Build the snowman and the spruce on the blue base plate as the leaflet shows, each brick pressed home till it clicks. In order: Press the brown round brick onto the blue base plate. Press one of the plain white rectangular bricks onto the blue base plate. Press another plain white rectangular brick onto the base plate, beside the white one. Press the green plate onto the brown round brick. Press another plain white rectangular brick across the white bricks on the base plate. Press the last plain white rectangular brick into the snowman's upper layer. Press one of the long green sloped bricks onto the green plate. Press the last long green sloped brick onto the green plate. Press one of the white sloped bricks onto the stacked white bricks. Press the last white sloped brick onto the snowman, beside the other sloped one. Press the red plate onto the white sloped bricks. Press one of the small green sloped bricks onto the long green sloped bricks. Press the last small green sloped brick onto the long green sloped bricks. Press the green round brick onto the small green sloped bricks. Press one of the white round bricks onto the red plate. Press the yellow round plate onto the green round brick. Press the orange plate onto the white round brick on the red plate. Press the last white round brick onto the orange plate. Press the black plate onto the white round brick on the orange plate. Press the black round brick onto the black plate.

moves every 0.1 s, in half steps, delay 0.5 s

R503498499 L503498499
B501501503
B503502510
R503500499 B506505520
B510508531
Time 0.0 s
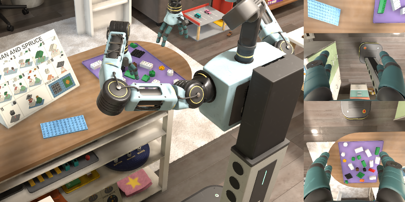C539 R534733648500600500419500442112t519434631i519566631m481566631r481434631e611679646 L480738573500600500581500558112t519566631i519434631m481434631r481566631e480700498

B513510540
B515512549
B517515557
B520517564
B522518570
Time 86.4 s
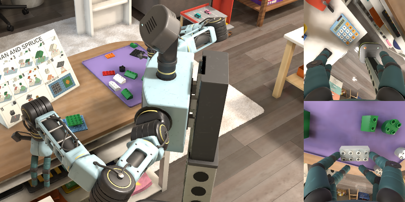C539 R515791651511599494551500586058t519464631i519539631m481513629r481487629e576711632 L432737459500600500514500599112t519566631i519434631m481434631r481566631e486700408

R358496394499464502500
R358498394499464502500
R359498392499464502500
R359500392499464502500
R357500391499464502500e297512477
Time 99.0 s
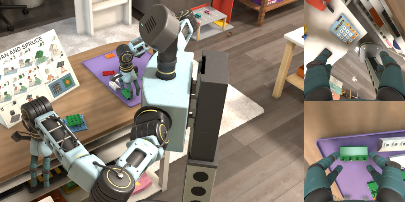C539 R487803640511599507448500585070t519457631i519543631m481543631r481458631e548715652 L432737459500600500514500599112t519566631i519434631m481434631r481566631e486700408

hold
Rt500512500i500489500m500489500r500511500
R503494499t500499500i500501500m500488500r500512500
R503470499m500488500r500512500
R498444495m500487500r500513500
R482430480500502500500i500501500m500487500r500513500
R460430460500504500500t500507499i500490499m500492497r500508497
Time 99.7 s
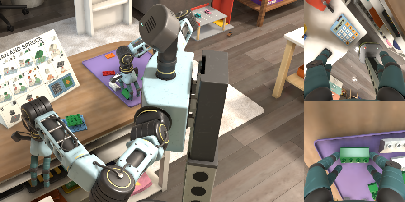C539 R487803639511599507447500585059t519464631i519539632m481535631r481466631e548715652 L432737459500600500514500599112t519566631i519434631m481434631r481566631e486700408

R434438436500506500500t500521496i500469494m500477489r500523489
R411448416500508500500t500532490i500453483m500465477r500535477
R396460401500510500500t500534489i500451480m500467478r500533478
R388474393500510500500t499534488i500449478m500475483r500525483
R385484390500510500500t499533489
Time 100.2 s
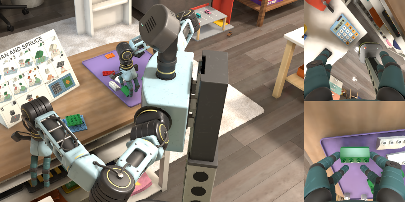C539 R486796638511599507448500585063t519462631i519541632m481519632r481482632e549714652 L432737459500600500514500599112t519566631i519434631m481434631r481566631e486700408

R386492388500510500500i500449479e325516484
R386496388499510502500e330508466
R384500387499512502500e335510449
R384502387499512502500e347512437
R386508388499512502500e359512427
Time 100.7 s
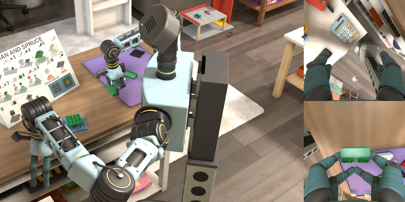C539 R468787621512599507453500588056t519466630i519539631m481505625r481496625e522718656 L432737459500600500514500599112t519566631i519434631m481434631r481566631e486700408

R398512397498510504500
R409514411498508504500
R429516432498506504500
R449516451
R470514473
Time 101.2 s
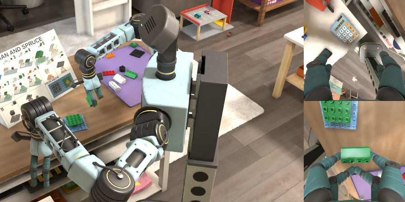C539 R443787597513599506461500592056t518466630i519539631m481505625r481496625e490721646 L432737459500600500514500599112t519566631i519434631m481434631r481566631e486700407

R486512488
hold
hold
hold
hold
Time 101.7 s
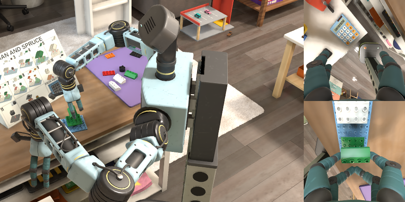C539 R429790584513599505464500593056t518466630i519539631m481505625r481496625e475723635 L432738459500600500514500599112t519566631i519434631m481434631r481566631e486700407

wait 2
Ri499449479
R503500503i499449479
Ri499449479
Ri498449479
Ri498449479
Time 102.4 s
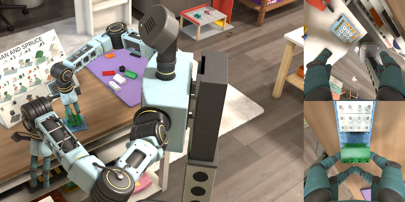C539 R428791583512599505464500593056t518466630i519539631m481505625r481496625e475724634 L432738459500600500514500599112t519566631i519434631m481434631r481566631e486700407

Ri498449479
Ri498449479
Ri498449479
R503506499501502498500i498449479
R502516496503504497500i498449479
R502520494i498449479
R502520496i498449479
R501514498503502499500i498449479
Ri498449479
Ri498449479
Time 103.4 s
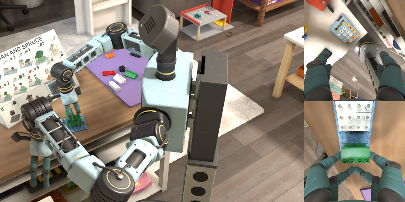C539 R428792583513599505465500594056t518466630i519539631m481505625r481496625e475724634 L432737459500600500514500599112t519566631i519434631m481434631r481566631e486700407

Ri497449479
Ri497449479
Ri497449479
Ri497449479
Ri497449479
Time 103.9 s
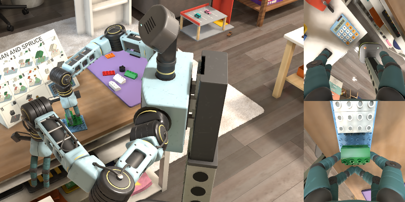C539 R428795583514599507466499594056t518466630i519539631m481505625r481496625e474725632 L432738459500600500514500599112t519566631i519434631m481434631r481566631e486700407

Ri497449479
Ri497449479
Ri497449479
R502500501i497449479
R502502501i497449479
R502504501i497449479
R502506501i497449478
R504510502i497449478
R504514502t501533490i496449478
R504520502i496449478
R506528502i496449479
R506530502i496449479
Rt500533489
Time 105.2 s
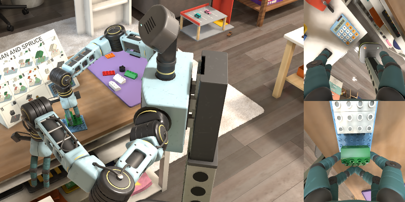C539 R428796583514599507466498594056t518466630i519539631m481505625r481496625e473725632 L432737459500600500514500599112t519566631i519434631m481434631r481566631e486700407

R504518502
R503508503
R503502503
R503502503
hold
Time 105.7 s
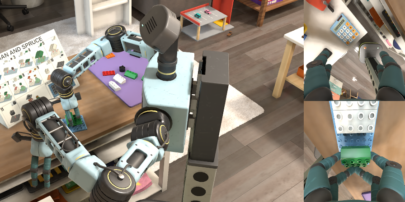C539 R428797583512599506466498594056t519467630i519540631m481505625r481496625e474726632 L432737458500600500514500599112t519566631i519434631m481434631r481566631e486700408

hold
R502500501500500500500
hold
hold
hold
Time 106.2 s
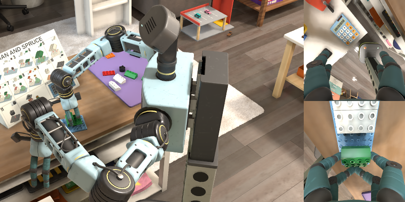C539 R428797583513599507466498594056t518467630i519540631m481505625r481496625e474726632 L432738459500600500514500599112t519566631i519434631m481434631r481566631e486700408

R502500501500500500500
hold
Rm500476483r500524483
Rm500477483r500523483
Rt500531490i500450481m500478484r500521484
Rt500515497i500474495m500491493r500509493
Rt500499500i500501500m500504500r500496500
Rt500498500i500502500m500506500r500494500
Rt500496500i500504500m500508501r500492501
Rt500489500i500511500m500522504r500478504
Rt500484501i500515500m500531506r500468506
Rt500491501i500509500m500529505r500471505
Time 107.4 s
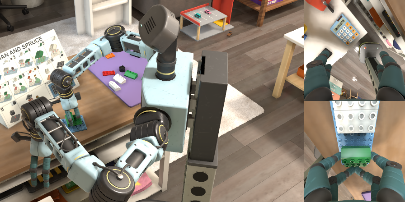C539 R428797583513599507466498594058t519467630i519541631m481506625r481494625e474726632 L432737459500600500514500599112t519566631i519434631m481434631r481566631e486700407

Rt500500501i500499500r500480502
R502498501i500493500m500510500
Ri500490500r500495500
Rm500502500
hold
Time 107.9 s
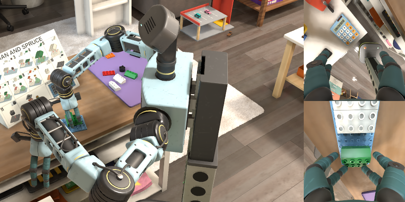C539 R428797583513599507466498594086t519452631i519554631m481538631r481462631e474726632 L432737459500600500514500599112t519566631i519434631m481434631r481566631e486700407

hold
R504470502499500497500t500497500i500502500m500502500r500497500
R504442506499502497500
R514432523498516499500m500502500r500498500
R526442541499530502500
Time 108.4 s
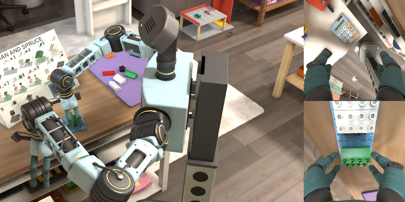C539 R428797583513599507466498594072t519456631i519544631m481545631r481456631e474726632 L432737459500600500514500599112t519566631i519434631m481434631r481566631e486700407

R540458564499548502500
R551466582499560502500
R556476590499568502500
R559482594500570504500
R561488594500572504500
R561492594501572503500
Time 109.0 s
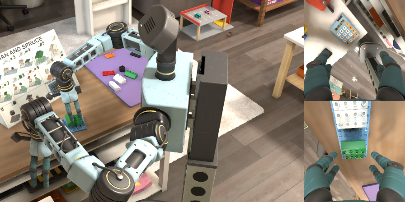C539 R430787586513599505475499597077t519453631i519546631m481546631r481453631e479722638 L432738459500600500514500599112t519566631i519434631m481434631r481566631e486700407

R561496594501572503500
R561498594501570503500
R561498594503570503500
R559498594503570503500
R559498594504572502500
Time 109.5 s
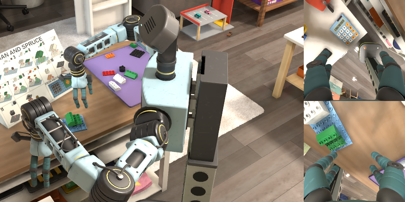C539 R441783603511599498520499598077t519453631i519546631m481546631r481453631e498720650 L432737459500600500514500599112t519566631i519434631m481434631r481566631e486700407

R559500592504572502500
R559500592504572502500
R561500592504570502500
R559500592504570502500
R559498592504570502500e581492488
